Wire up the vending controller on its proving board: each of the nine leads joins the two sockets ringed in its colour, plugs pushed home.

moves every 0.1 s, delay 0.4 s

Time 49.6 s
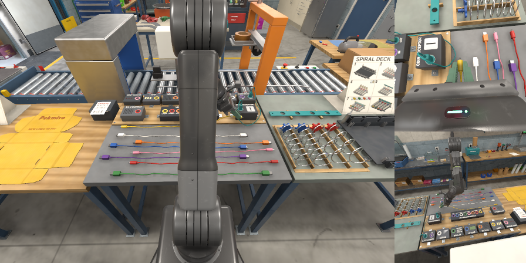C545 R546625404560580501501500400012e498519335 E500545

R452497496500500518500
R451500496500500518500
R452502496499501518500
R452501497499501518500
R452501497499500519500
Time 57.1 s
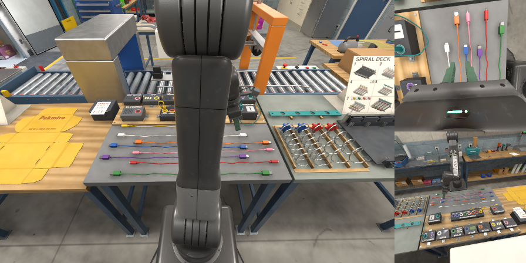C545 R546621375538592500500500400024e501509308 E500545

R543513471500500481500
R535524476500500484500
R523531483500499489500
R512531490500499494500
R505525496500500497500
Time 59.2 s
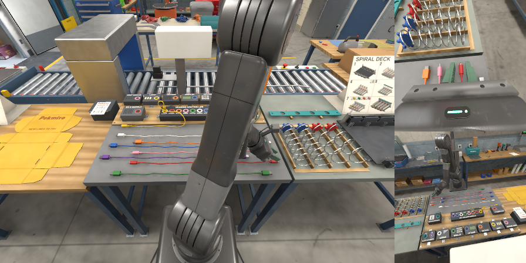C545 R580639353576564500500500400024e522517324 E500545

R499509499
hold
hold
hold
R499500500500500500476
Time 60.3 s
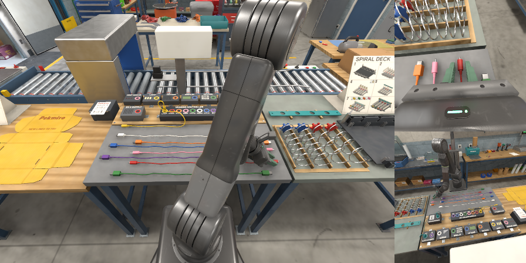C545 R580647353576565500500500400024e528522332 E500545

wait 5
R498493500
R496485501
R490473502500500502500
R484463504500500505500
R474460508500501509500
R465463512500501512500
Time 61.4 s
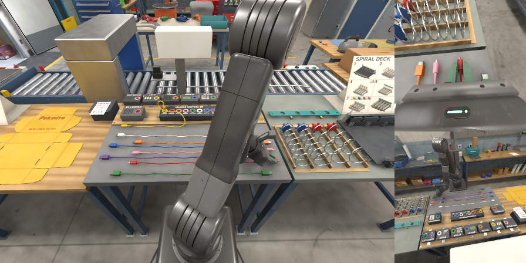C545 R579644353576565500500500400013e525520329 E500545

R455474514500500515500
R449484516499500518500
R445492517499500519500
R443497518499500520500
R443498518499500520500
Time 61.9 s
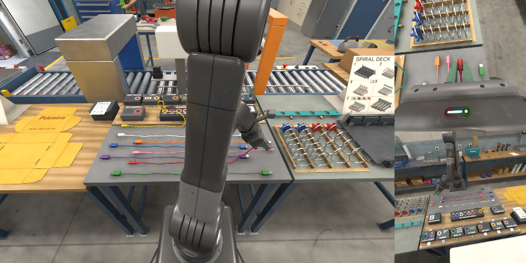C545 R563626359563578500500501400013e504509307 E500545

R444497518499500520500
R444497517499501520500
R444497518499501520500
R445496518500500520500
R445496518500500520500
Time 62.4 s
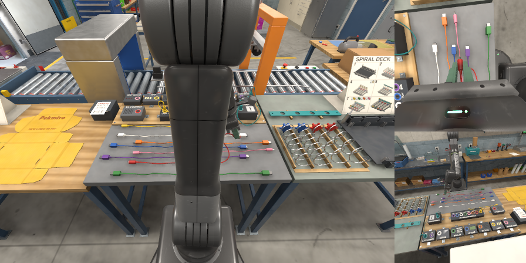C545 R533622369532595500501500400013e498508300 E500545

R444496518499501519500
R445495519499501519500
R447495522499500520500
R450495526499500520500
R455496533499501519500
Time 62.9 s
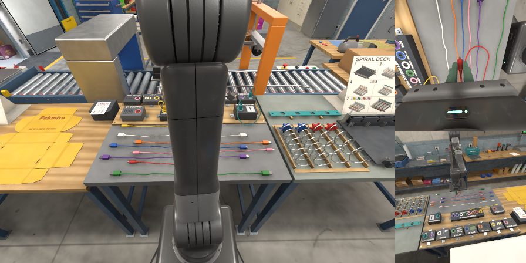C545 R501620379496600500501500400013e496508304 E500545

R462496541500501519500
R472498547499501519500
R481499551499501519500
R488503552500501516500
R492508550500501513500
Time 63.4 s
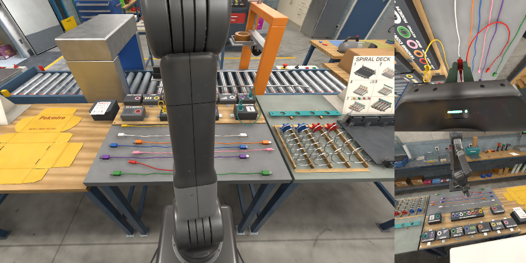C545 R475617396461592500501500400013e494512318 E500545

R495515542499501509500
R498521531500500506500
R499524519
R500522509500501501500
R500516503
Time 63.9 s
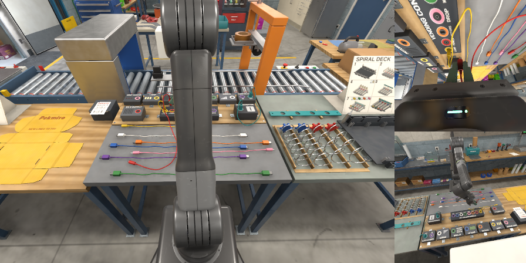C545 R467619422437578499501500400013e495524343 E500545

R501510500
R501505499
hold
hold
hold
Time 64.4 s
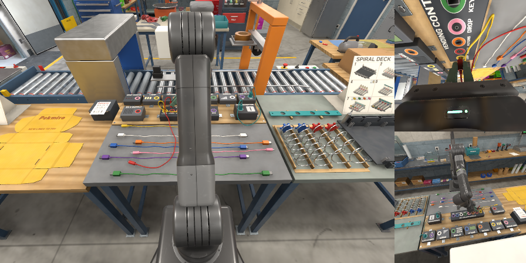C545 R466629428435576500501500400013e495530352 E500545

hold
hold
R501499499
hold
hold
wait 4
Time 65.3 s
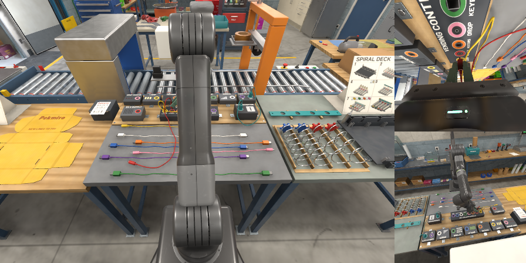C545 R467630428435576500501500400013e496530353 E500545

R499502498
R499506498
R498508499
R498507499
R499507499
R500509499
R500512499
R500514499
R499512499
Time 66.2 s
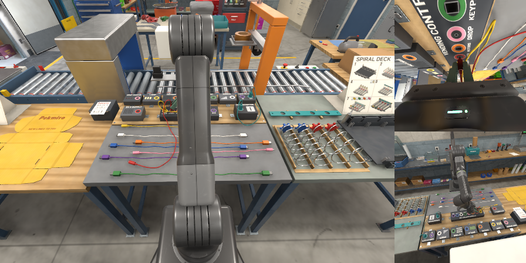C545 R466633428435576500500500400013e495531354 E500545

hold
hold
R500504499500500499500
R500499499500500500500
R500498499
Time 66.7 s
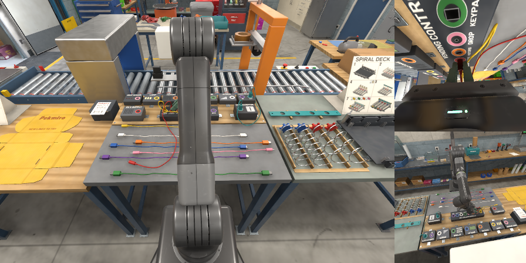C545 R466635429434575500501501400013e496532356 E500545

R500497499
hold
hold
R500497499500500500511
hold
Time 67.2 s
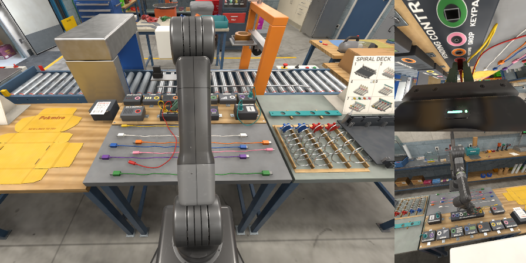C545 R466635428434575500501500400013e496532355 E500545

hold
hold
hold
hold
R502498499
R505492499
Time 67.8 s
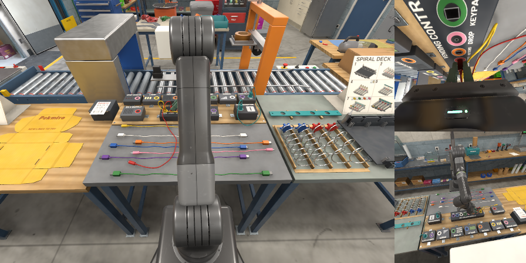C545 R466634428434575500501500400024e496532354 E500545

R512483498501500499500
R521474495500500497500
R529472492500500493504
R536477489500500488500
R540484485500500484500
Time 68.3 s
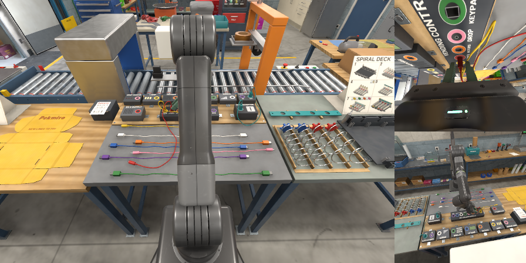C545 R469631428435576500501501400024e497530352 E500545

R542491482500500482500
R544497480500500481500
R545501479500500480500
R545503479500500480500
R544503479500500480500
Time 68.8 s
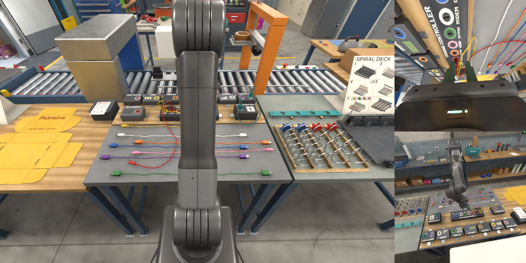C545 R489620421454589500500501400028e499522341 E500545

R544503479500500480500
R545502478500500480500
R545502478500500480500
R545501478500500481500
R545501479500500481500
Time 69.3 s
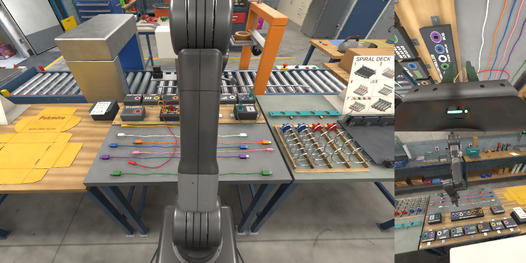C545 R513621410489599500500500400028e500517331 E500545

R545501479500500480500
R544501478500500480500
R544500478500500480500
R544500479500500480500
R544500479500500480500
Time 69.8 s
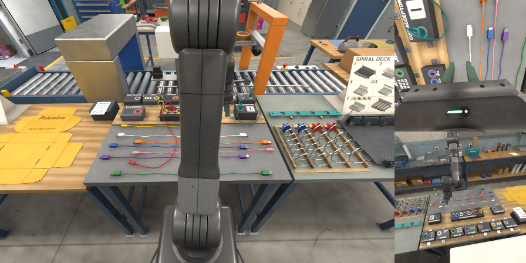C545 R538621399524597500500500400028e501514325 E500545

R544502479500500480500
R543505479500500480500
R539513481500500482500
R533523484500500484500
R523529488500499488500
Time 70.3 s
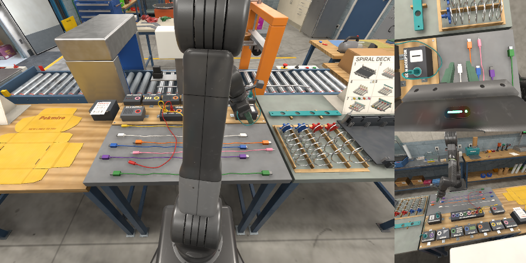C545 R562622387558582499499500400028e505514323 E500545

R513530492501499494500
R505524496
R501516498500500499500
R500509498
hold
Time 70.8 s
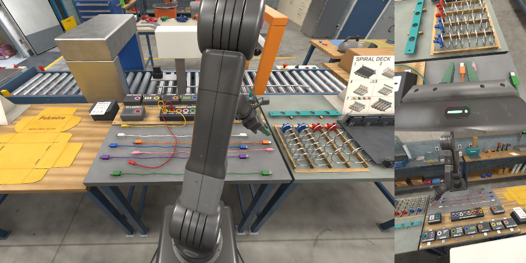C545 R578634379576565499499500400028e514520334 E500545

hold
hold
hold
hold
hold
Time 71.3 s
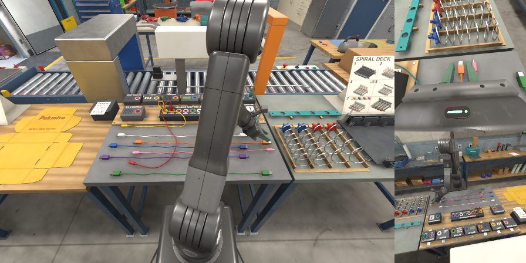C545 R578639379576564499499500400028e517522338 E500545

R499504500
R499510500500499500500
R499515500
R500517499
R500514499
R499509499
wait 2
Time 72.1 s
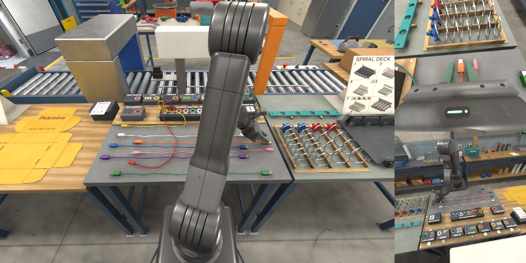C545 R578644379576564500500500400028e519526343 E500545

hold
R500500499500500500472
hold
hold
hold
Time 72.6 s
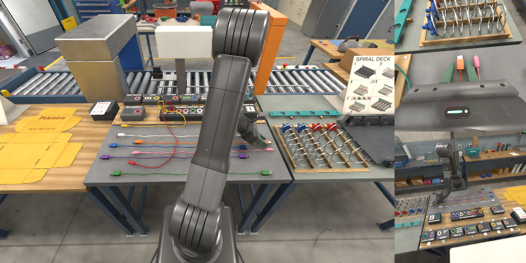C545 R578647379576564500500500400028e520527345 E500545

hold
hold
hold
hold
R498493500
R496485500
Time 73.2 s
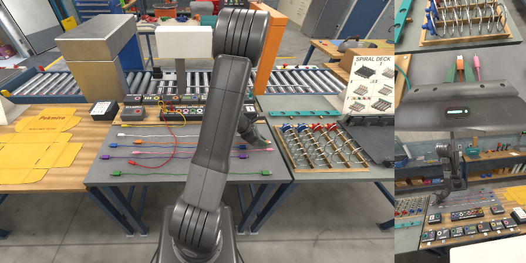C545 R578647379576564500500500400017e520527345 E500545

R491475500501500503500
R486466500500500506500
R477463500500500510500
R469466502500500514500
R461472503499500517500
R454480503499500518500
R450488503499500519500
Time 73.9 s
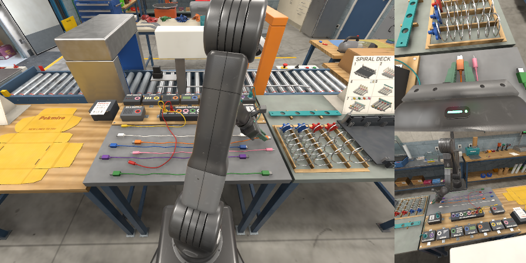C545 R574635380572569500500500400017e511518331 E500545

R448493504499501519500
R448495504499501519500
R448496504499500519500
R448496504500500519500
R448496504500501518500
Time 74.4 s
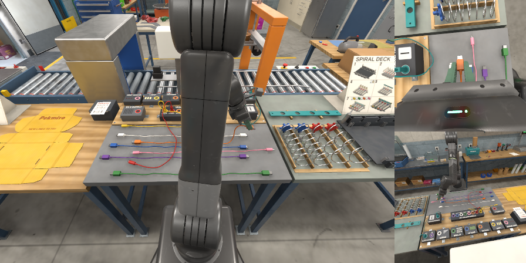C545 R550623382546589501501500400017e501511316 E500545

R448495503499501518500
R448495503499500519500
R448494505499500519500
R449494507499500519500
R450495512499500519500
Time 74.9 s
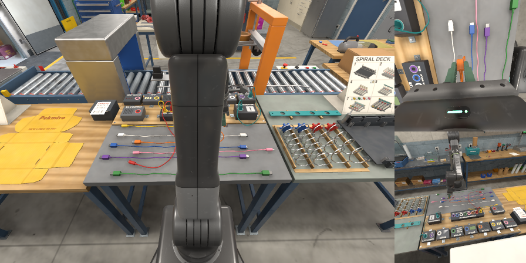C545 R521621385513599500500500400017e497510310 E500545

R454495519499501518500
R461495529499501518500
R468497537500500519500
R478498543499501519500
R485499546499501518500
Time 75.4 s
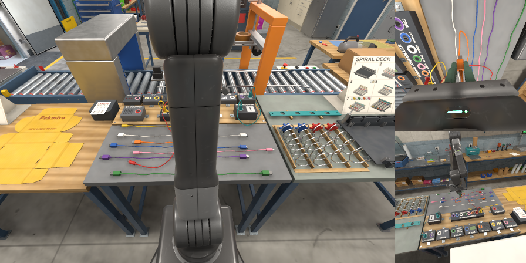C545 R493617390478598500501500400017e496511314 E500545

R490504546500501517500
R492509543500501515500
R494515536500500510500
R496521527500500506500
R498522515
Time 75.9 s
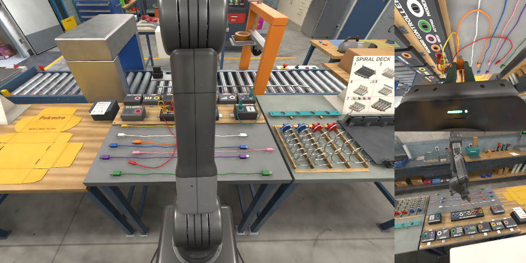C545 R478616412447585499501500400017e498519336 E500545

R500520507
R500514502
R500509500
R500504499
hold
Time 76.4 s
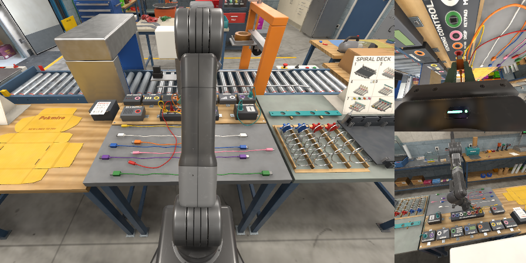C545 R476625428436577499501500400017e500529351 E500545

hold
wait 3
R500503499
R499507499
R498508499
R498507498
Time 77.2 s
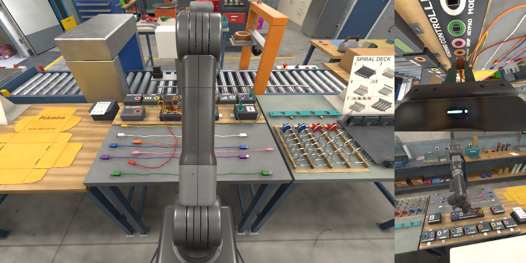C545 R476629428436577500501500400017e499530352 E500545

R499509498
R500511499
R500513499
R499514499
R499512499
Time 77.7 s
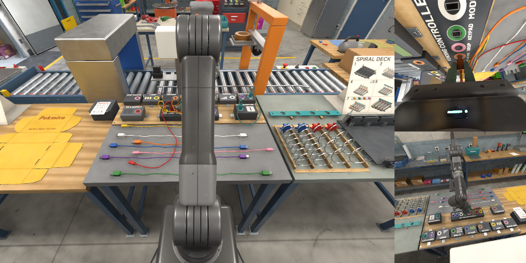C545 R475633428436577500501501400017e499531354 E500545

hold
hold
R499504499500500499500
R500499499500500500500
R500497499
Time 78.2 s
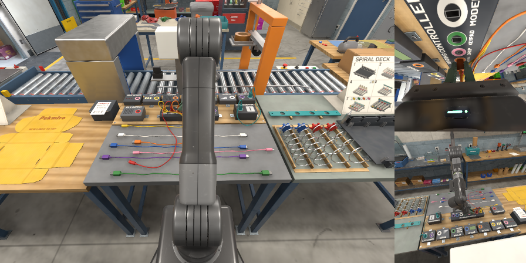C545 R475635429435576500501501400017e500533357 E500545

hold
hold
R500497499501500500511
hold
R500497499500500501500
hold
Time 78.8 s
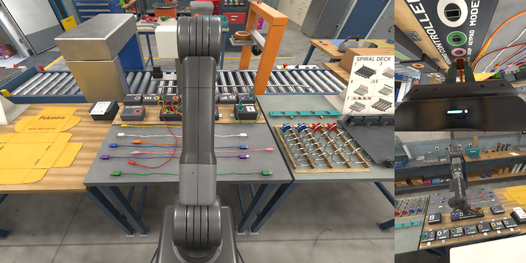C545 R475635428435576500501500400017e500532355 E500545

R502497499
R505492499
R511483497500500499500
R520475495500500496500
R528473491500500492496
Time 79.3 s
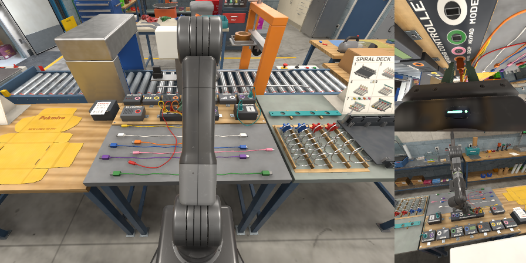C545 R476634428435576500501501400028e500532355 E500545

R534477486500500488500
R538484481500500484500
R540491478501500482500
R541497477501500481500
R541500476500499481500
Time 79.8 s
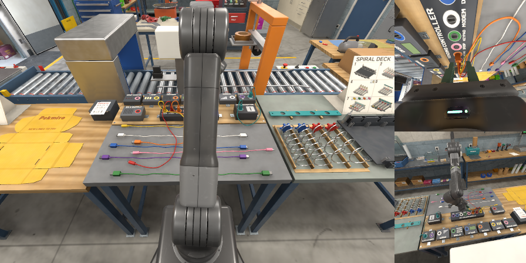C545 R488622424444583500501501400028e502525346 E500545

R541502474500499480500
R541503474501500480500
R541503474500500481500
R542502474500500481500
R542502474501500480500
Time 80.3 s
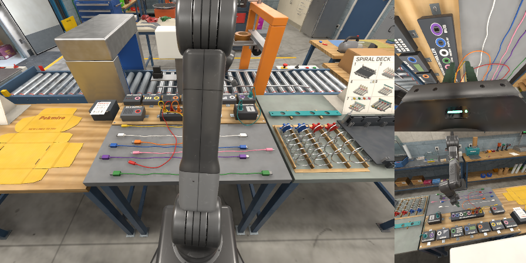C545 R510620412475597500502501400024e502518333 E500545

R541501474501500480500
R541501474500500480500
R541501474500499480500
R541501474500499481500
R541500475500500481500
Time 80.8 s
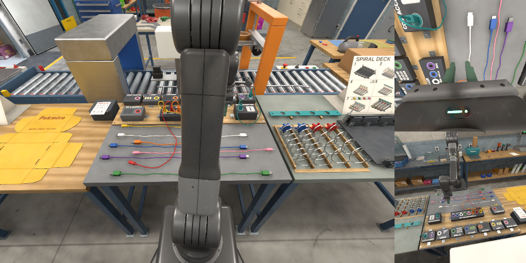C545 R533621398511599501502501400024e502514323 E500545

R541500475501500480500
R541500474501500480500
R540502474500500481500
R539506475500500481500
R535513478501500481500
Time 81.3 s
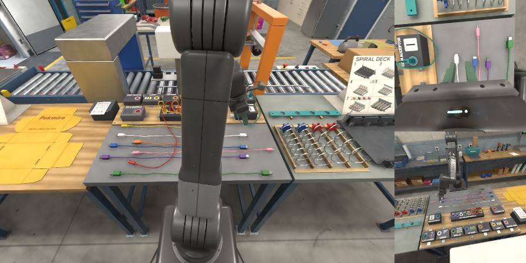C545 R556621384545589501502501400024e503512317 E500545

R530522481501500484500
R521529486500499489500
R511530492500499494500
R504524496500500497500
R502515498
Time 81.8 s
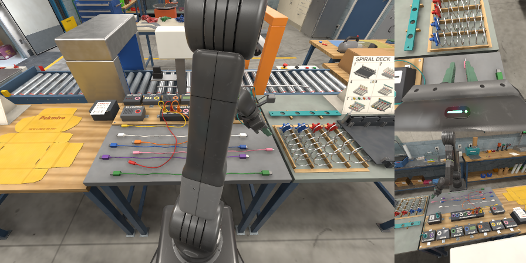C545 R576627371573569501502500400024e511514322 E500545

R500508499
hold
hold
hold
hold
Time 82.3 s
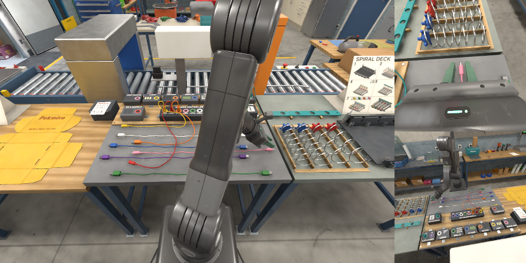C545 R579639369576564501502500400024e519519332 E500545

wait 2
R500504499
R500510499
R500516500
R499518500
R499514499
R499508499
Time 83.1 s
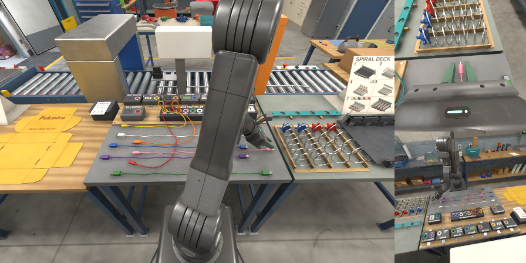C545 R579641369576564502502500400024e520521334 E500545

hold
hold
R500500500500501500476
hold
hold
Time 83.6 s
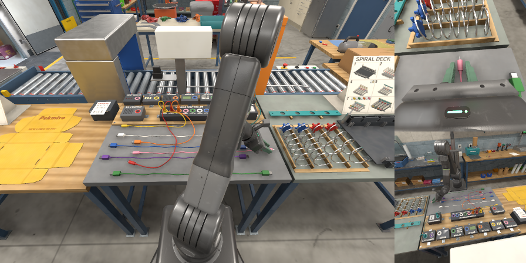C545 R579647369576564501502500400024e524524339 E500545

R499499499
hold
hold
hold
hold
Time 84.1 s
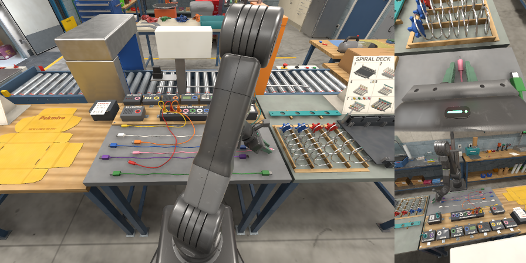C545 R579647369576564501501500400013e524525340 E500545

hold
hold
R499499499
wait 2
R498494500
R496486500
R491475501500500503500
R486467502500500506500
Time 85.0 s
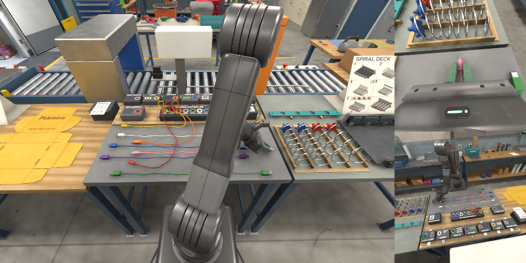C545 R579647369576564501501500400013e524525339 E500545

R479464504500500511500
R472466505500500515500
R464473507500500517500
R458480508499501518500
R453487509499501518500
